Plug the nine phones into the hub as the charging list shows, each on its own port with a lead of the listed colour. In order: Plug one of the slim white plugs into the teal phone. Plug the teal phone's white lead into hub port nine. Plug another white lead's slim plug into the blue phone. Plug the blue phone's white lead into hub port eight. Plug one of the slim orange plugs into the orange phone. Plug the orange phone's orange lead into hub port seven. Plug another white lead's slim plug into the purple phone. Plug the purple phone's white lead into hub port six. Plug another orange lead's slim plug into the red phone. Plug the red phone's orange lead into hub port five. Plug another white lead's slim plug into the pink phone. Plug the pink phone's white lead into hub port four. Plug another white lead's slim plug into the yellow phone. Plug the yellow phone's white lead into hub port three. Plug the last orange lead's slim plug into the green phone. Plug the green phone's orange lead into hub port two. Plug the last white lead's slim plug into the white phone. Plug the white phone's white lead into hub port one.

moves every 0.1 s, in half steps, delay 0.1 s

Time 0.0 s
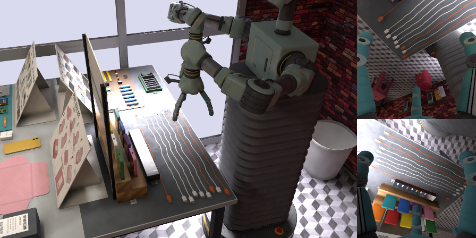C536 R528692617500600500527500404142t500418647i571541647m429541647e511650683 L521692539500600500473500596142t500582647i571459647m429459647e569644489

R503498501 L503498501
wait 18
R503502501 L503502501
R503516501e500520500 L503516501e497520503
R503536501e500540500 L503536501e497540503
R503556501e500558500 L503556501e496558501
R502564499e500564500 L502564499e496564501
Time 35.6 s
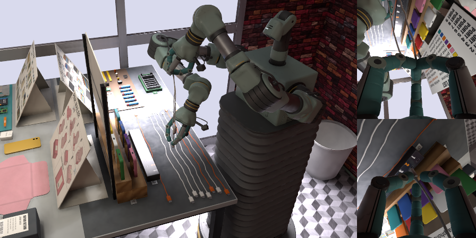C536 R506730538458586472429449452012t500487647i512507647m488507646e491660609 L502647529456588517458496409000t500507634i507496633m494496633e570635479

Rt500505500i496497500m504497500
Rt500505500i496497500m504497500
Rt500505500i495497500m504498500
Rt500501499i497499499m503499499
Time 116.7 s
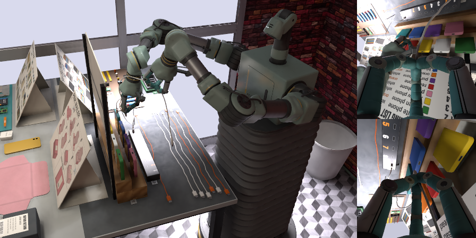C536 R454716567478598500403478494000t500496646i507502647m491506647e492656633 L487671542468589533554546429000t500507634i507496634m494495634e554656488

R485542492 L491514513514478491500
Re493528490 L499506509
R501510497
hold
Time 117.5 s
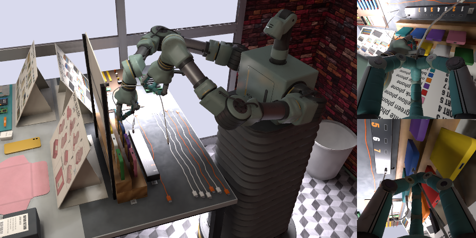C536 R451722566477597500403477496000t500496646i507502647m491506647e491660632 L485673544468588535562547438000t500507634i507496634m494495634e553659489

hold
hold
hold
hold
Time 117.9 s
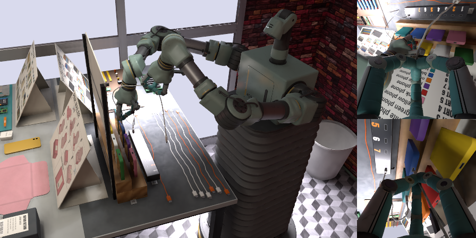C536 R451722566477597500403477496000t500496646i507502647m491506647e491660632 L485673544468588535562547438000t500507634i507496634m494495634e553659489

hold
hold
hold
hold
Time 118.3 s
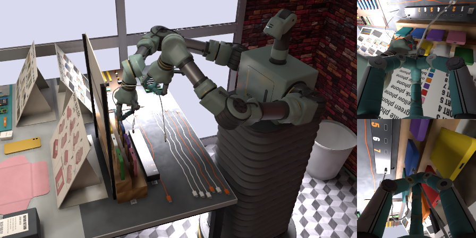C536 R451722566477597500403477496000t500496646i507502647m491506647e491660632 L485673544468588535562547438000t500507634i507496634m494495634e553659489

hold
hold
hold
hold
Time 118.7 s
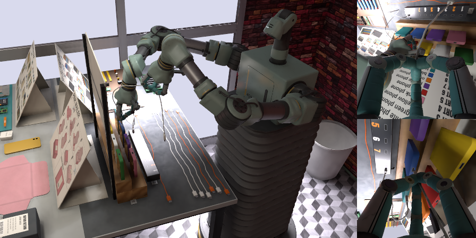C536 R451722566477597500403477496000t500496646i507502647m491506647e491660632 L485673544468588535562547438000t500507634i507496634m494495634e553659489

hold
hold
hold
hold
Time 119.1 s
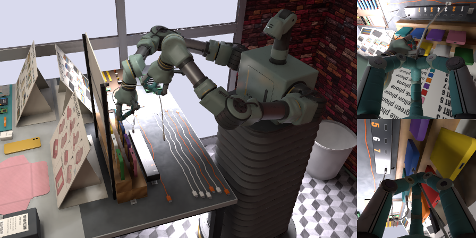C536 R451722566477597500403477496000t500496646i507502647m491506647e491660632 L485673544468588535562547438000t500507634i507496634m494495634e553659489

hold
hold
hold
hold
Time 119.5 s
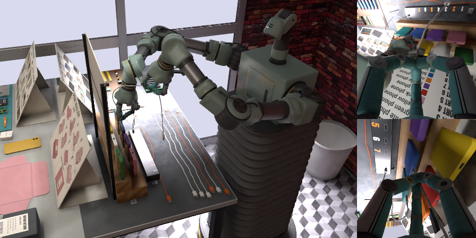C536 R451722566477597500403477496000t500496646i507502647m491506647e491660632 L485673544468588535562547438000t500507634i507496634m494495634e553659489

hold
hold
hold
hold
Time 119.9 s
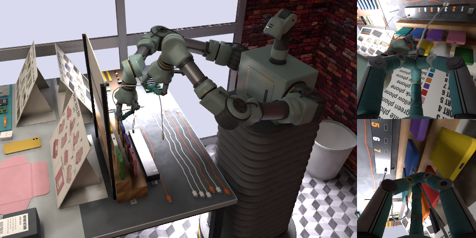C536 R451722566477597500403477496000t500496646i507502647m491506647e491660632 L485673544468588535562547438000t500507634i507496634m494495634e553659489

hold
R505498503494518500500
R504502505490534501500
R504504505490534501500
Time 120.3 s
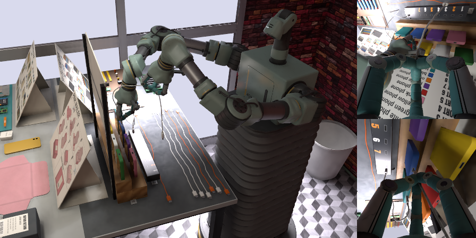C536 R451722566477597499403477500000t500496646i507502647m491506647e491660632 L485673544468588535562547438000t500507634i507496634m494495634e553659489

R503506503
R504506501
R503508501
R503508501
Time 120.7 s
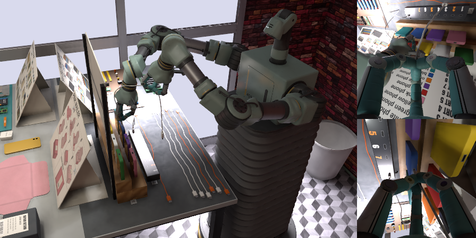C536 R451723567477597499403477513000t500496646i507502647m491506647e491660633 L485673544468588535562547438000t500507634i507496634m494495634e553659489

R503508501
hold
hold
hold
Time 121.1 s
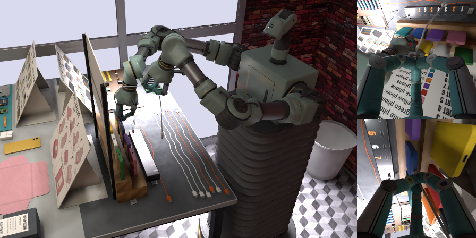C536 R451724567476597498404477513000t500496646i507503647m491506647e491661633 L485673544468588535562547438000t500507634i507496634m494495634e553659489

R504510501
R509514501
R509518501
R509522503
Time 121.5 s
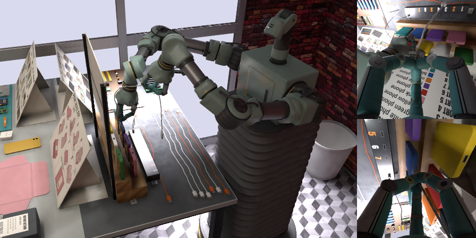C536 R452724567476597498404476513000t500496646i507503647m491506647e491661634 L485673544468588535562547438000t500507634i507496634m494495634e553659489

R508524504
R508524504
R505520503
hold
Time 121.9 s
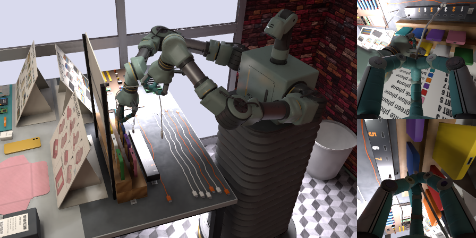C536 R452725567476597498404476513000t500497646i507503647m491506647e491662634 L485673544468588535562547438000t500507634i507496634m494496634e553659489

hold
R505514503t500504497i490496494m509494495
R505510503t500495499i499501497m501498498
R505506503t500484500i509506499m492503499
R505502503t500483501i512508500m489505501
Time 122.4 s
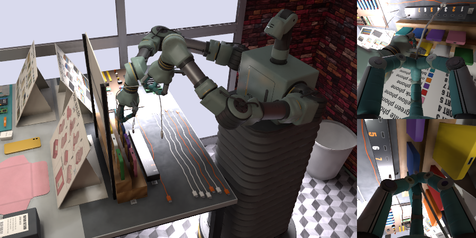C536 R452726567476597498404476513001t500494645i509503646m491507646e491662634 L485673544468588535562547438000t500507634i507496634m494495634e553659489

R504498501t500485501i513509501m487505501
R504492501i511507501m492504501
R512488498t500497500i504503500m497501500
R522486497i500500501
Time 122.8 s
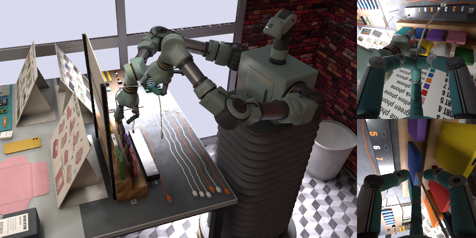C536 R452726567477597499403477513030t500478646i521512646m480511646e491662634 L485673544468588535562547438000t500507634i507496634m494495634e553659489

R540484494i498499500m501500500
R556480493
R570476495500498500500
R575474500501492502500
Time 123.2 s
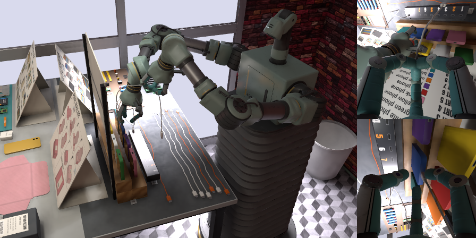C536 R457724567477597499404477513031t500477646i521512647m480512646e491660635 L485673544468588535562547438000t500507634i507496634m494495634e553659489

R570474510499476504500
R562478518500458508500
R555480529499446511500
R552482534500440513500
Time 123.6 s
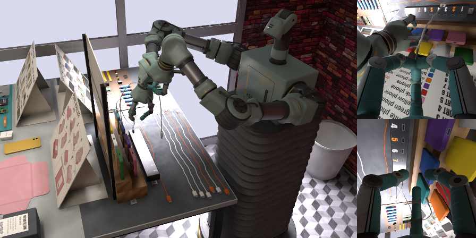C536 R469720568474596495403474499031t500477646i520512646m480512646e493657642 L485673544468588535562547438000t500507634i507496634m494495634e553659489

R551482537500436513500
R549484535500436513500
R547490531502434512500
R548496527502436512500
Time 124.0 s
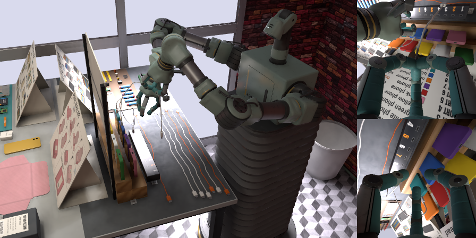C536 R475718573471595486410468471031t500477646i520512646m480512646e495659651 L485673544468588535562547438000t500507634i507496634m494495634e553659489

R553510523501444510500
R558524518500456508500
R559538509499472504500
R556548499
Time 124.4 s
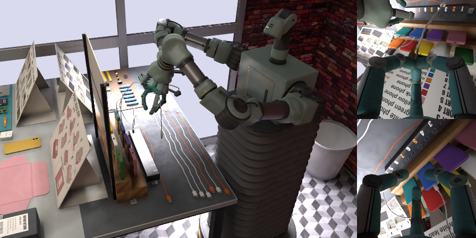C536 R484720577471593477427463442031t500477646i520512646m480512646e497664661 L485673544468588535562547438000t500507634i507496634m494495634e553659489

R544544493
R531534492
hold
R510506497
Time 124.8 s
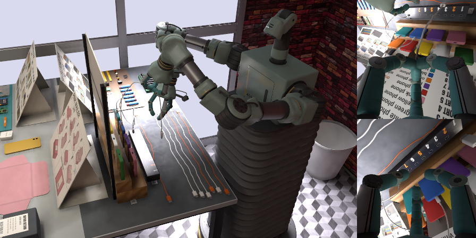C536 R490727576472593475430463440031t500477646i520512646m480512646e496667660 L485673544468588535562547438000t500507634i507496634m494495634e553659489

hold
hold
hold
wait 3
L506498498
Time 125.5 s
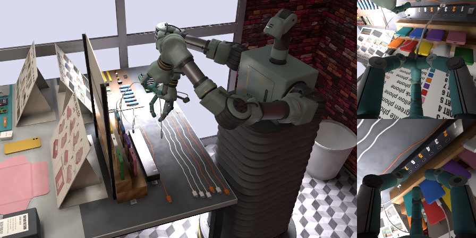C536 R491728576472593475430463440031t500477646i520512646m480512646e496668660 L485673544468588535562547438000t500507634i507496634m494495634e553659489

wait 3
R506496494500504500500
R510496486500508500500
R520494471502514499500
R528490456502520499500
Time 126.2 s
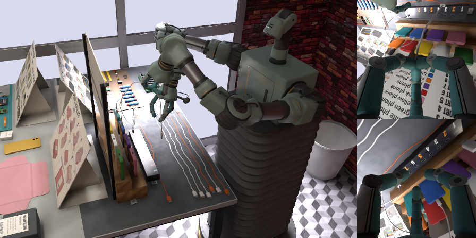C536 R491728575471593476428463441031t500477646i520512646m480512646e496667658 L485673544468588535562547438000t500507634i507496634m494495634e553659489

R541486437501530497500
R549484422503540497500
R555480408503548495500
R555482401503550497500
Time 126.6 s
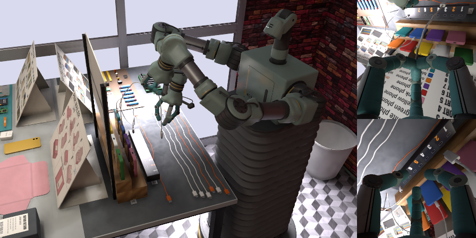C536 R497726566470594482419465454031t500477646i520512646m480512646e493661644 L485673544468588535562547438000t500507634i507496634m494495634e553659489

R533484410497542505500
R505490427495530516500
R476496451493518523500e502500439
R461500470491508526500e498514467
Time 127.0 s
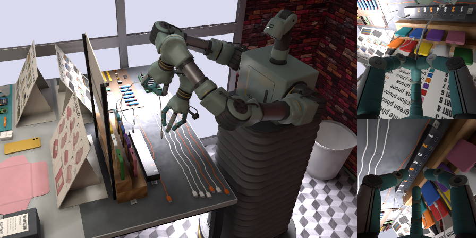C536 R501724552463592489412461473031t500477646i520512646m480512646e493651621 L486673543468588535562547438000t500507634i507496634m494496634e553659489

R461502483492504521500
R470502490495500516500
R484500495
hold
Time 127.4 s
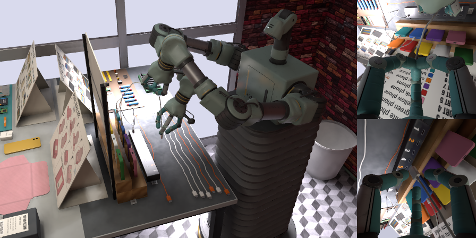C536 R494725549452587486416451476031t500477646i520512646m480512646e493652617 L485673544468588535562547438000t500507634i507496634m494495634e553659489

R499498498499500503500
hold
hold
hold
R501498502
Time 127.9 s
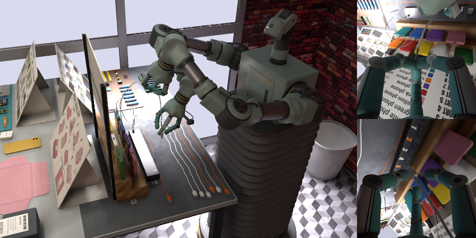C536 R494725549452586486417450477031t500477646i520512646m480512646e493653617 L486673544468588535562547438000t500507634i507496634m494495634e553659489

R501498502t500504500i497498500m503498500
R501498502i496498500m504498500
Rt500504500i496498500m504498500
Rt500504500i496498500m504497500
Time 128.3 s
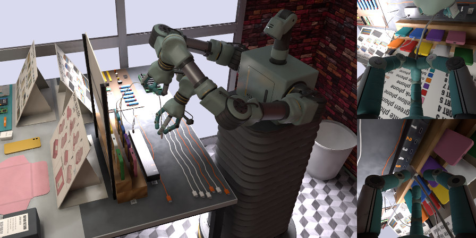C536 R493725549452586486417450477024t500481646i517510646m483510647e493653617 L485673544468588535562547438000t500507634i507496634m494495634e553659489

Rt500504500i496498500m504497500
Rt500504500i496498500m504497500
Rt500504500i496497500m504498500
Rt500504500i496497500m504498500
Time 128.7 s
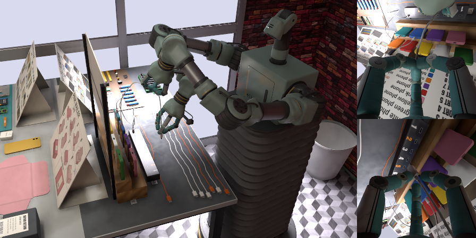C536 R493725549452586486417450477014t500485646i513508647m487507647e493653617 L485673544468588535562547438000t500507634i507496634m494495634e553659489

Rt500504500i496497500m505498500
Rt500505500i496498500m505497500
Rt500505500i495497500m505497500
Rt500499500i495497500m505497500
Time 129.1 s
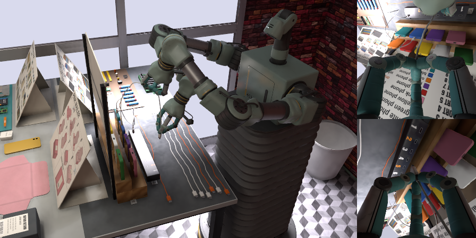C536 R493725549452586486417450477004t500490647i510506647m492505647e493653617 L485673544468588535562547438000t500507634i507496634m494496634e553659489

Rt500502499i496498498m504498498
Rt500506497i492496495m508496495
hold
hold
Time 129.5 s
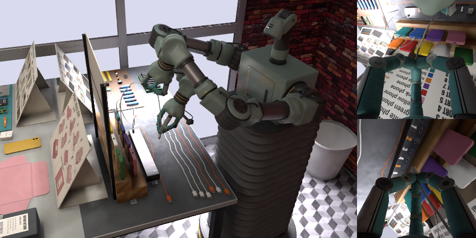C536 R493725549452586486417450477002t500491646i509505647m493504647e493653617 L485673544468588535562547438000t500507634i507496634m494496634e553659489

hold
R502496499496500499500t500507497i489494494m510494494 L501500504
R502496499491500499500t500508497m511494494 L499506511
R502494499481500493500m511494493 L495514525
R504492499472500490500i488493493 L491522538
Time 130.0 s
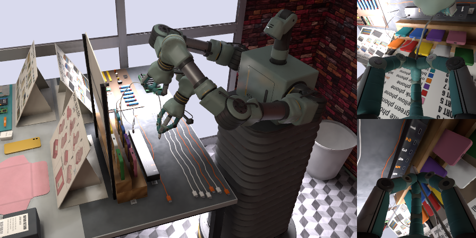C536 R493725548453586482416450479001t500493646i509505647m493504647e492654620 L485674545468588535562547438000t500507634i507496634m494496634e552660490

R504490499460500487500t500507496 L488528548
R504490499453500483500 L486530548t500494495
R503490497446500481500 L489524539t500502500i500500499m500501499
R503490497444500482500 L494516529t500516504i515492505m485492505
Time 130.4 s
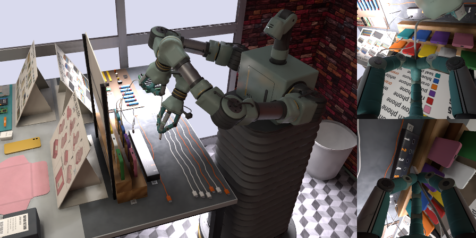C536 R494724548459584466413453488001t500493646i509505647m493504647e491660629 L483679551468588535562547438000t500507634i507496634m494496634e550662493

R503490497449500482500 L498508515t500524506i525485507m474486507
R505490496456500486500 Lt500526506i525486507m475486507
R505490496467500489500 Lt500518503m484491503
R505492496477500493500 L504498499
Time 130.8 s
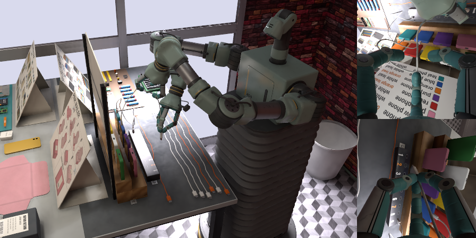C536 R494723547466576444408460501001t500492646i509505647m493504647e491672644 L482680554468588535562547438051t500532640i530483641m471483641e549664496

hold
R502496499 L504496499
R500500506499498498500 L506492498498502501500t500501500
R494504514503498497500 L509484495496504501500
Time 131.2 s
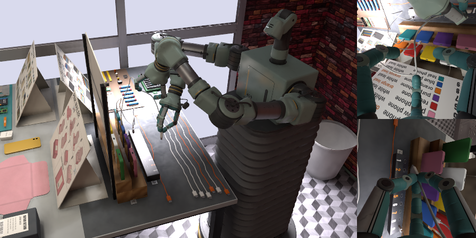C536 R494722546468572438407462504001t500492646i509505647m493504647e492676649 L482680554468588535562547438061t500538641i534481641m467481641e548664496

R484510530508498498500 L512472490490506503500
R473516548513496496500 L514462485487508504500
R462524566521494494500 L517456482485510505500
R453530584526492490500 L519454481485510505500
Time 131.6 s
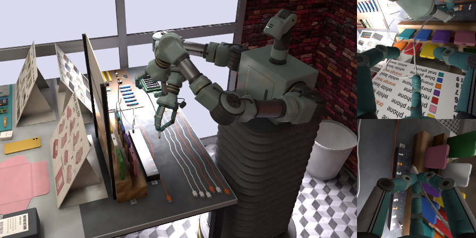C536 R491724551471575441407464500001t500492646i509505647m493504647e493676653 L483677553468589532560545433061t500539641i534481641m467481641e549660496

R443534595528492489500 L519452481483510505500
R438536599531492491500 L519450481483510505500
R434540598535492491500 L519450481483510505500
R432544590541494496500 L519450481483510505500
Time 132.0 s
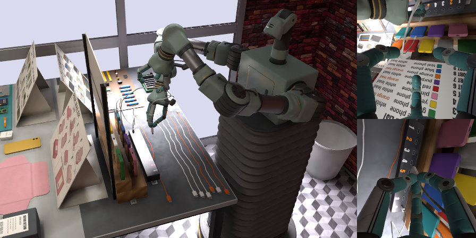C536 R480731569478586454405470490001t500493646i509505647m493504647e498675665 L486669549467591525554540425061t500539641i534481641m467481641e552650496

R429550581547496502500 L519452480483510505500
R427552569552498511500 L521452479482510503500
R431552555553500515500 L521452479484510503500
R440550542547500517500 L519454481485510505500
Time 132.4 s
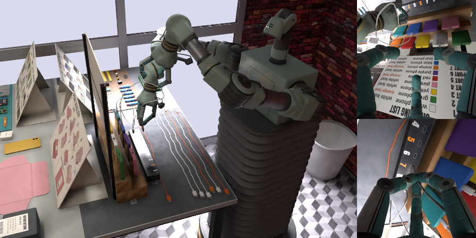C536 R468740581476594478406472481001t500493646i509505647m493504647e497675663 L488661546466592518549533419061t500539641i534481641m467481641e555642497

R454550529536500514500 L516460485487508504500
R470550520524500509500 L514468490489506504500
R485544511
R495534506 L508488498
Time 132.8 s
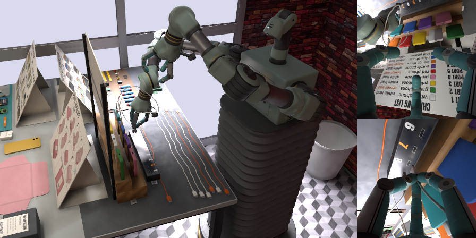C536 R462748585471595493408470476001t500493646i509505647m493504647e495676657 L490656544465593513545529416061t500539641i534481641m467481641e558637498

R501520502
hold
hold
hold
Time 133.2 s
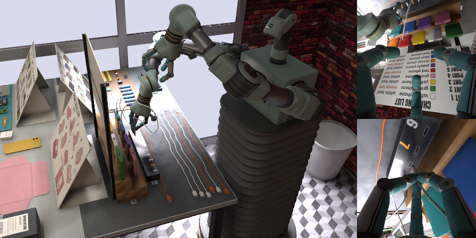C536 R461751586470595494408470476001t500493646i509505647m493504647e494678656 L490656544465593513545528415061t500539641i534481641m467481641e558636498

hold
hold
hold
hold
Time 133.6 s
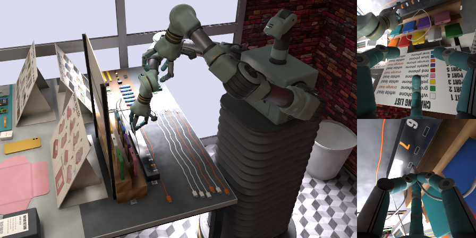C536 R461751586470595494408469476001t500493646i509505647m493504647e494678656 L490656544465593513545528415061t500539641i534481641m467481641e558636498

hold
hold
hold
hold
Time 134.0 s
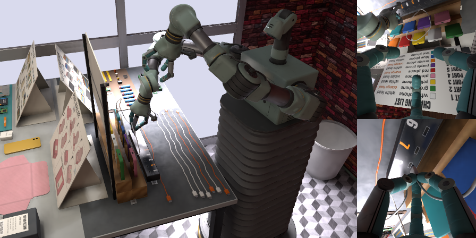C536 R462751586470595494408469476001t500493646i509505647m493504647e494678656 L490656544465593513545528415061t500539641i534481641m467481641e558636498

hold
R503500501
R505502503
R505506503
R504508501
R502510499
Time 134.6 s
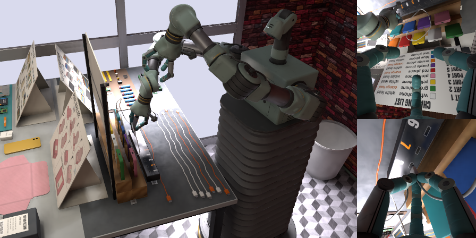C536 R462752586470595494408469476001t500493646i509505647m493504647e494678657 L490656544465593513545528415061t500539641i534481641m467481641e558636498

R500510500
R502508499
R502506499
hold
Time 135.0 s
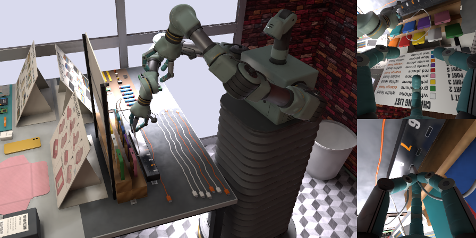C536 R461754586470595494408469476001t500493646i509505647m493504647e494680656 L490656544465593513545528415061t500539641i534481641m467481641e558636498

hold
hold
R506508500
R509516501
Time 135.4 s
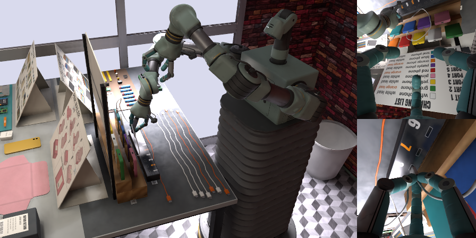C536 R461754586470595494408469476001t500493646i509505647m493504647e494680656 L490656544465593513545528415061t500539641i534481641m467481641e558636498

R511520503
R511524503502500499500
R509526503
R509528503
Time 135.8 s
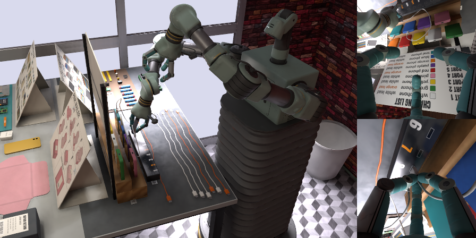C536 R462756586469595494408468476001t500493646i508506647m493505647e494681656 L490656544465593513545528415061t500539641i534481641m467481641e558636498

hold
hold
hold
R507514502 L506506498500502500500t500498498i497501495m503502495
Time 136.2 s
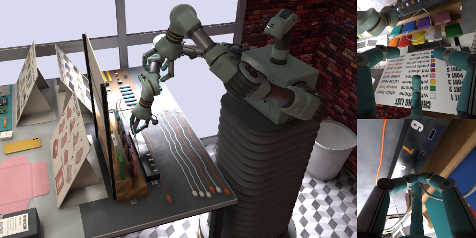C536 R462756586468595494409468476002t500494645i508506647m493506647e494681656 L490656544465593513545528415061t500539641i534481641m467481641e558636498

R507510502t500500499i494495496m506495496 L514516498499504498500t500491493i490505491m510506492
R507506502t500491501i504501499m495501499 L528532496497508497500t500489492i490505492
R507502502t500484501i511505499m488506499 L542548493496512495500t500491494i491505496m509505496e498540459
R507498502t500484501i512505500m487506500 L560570490494518494500i491505499m508505499
